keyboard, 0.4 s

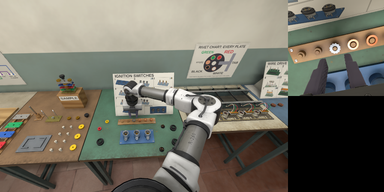R -68 604 491, 0 100 0, 100 0 6, 30. Base. Camera 682, 0 66 75, 100 0 0

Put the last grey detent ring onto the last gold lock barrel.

> a1 w3
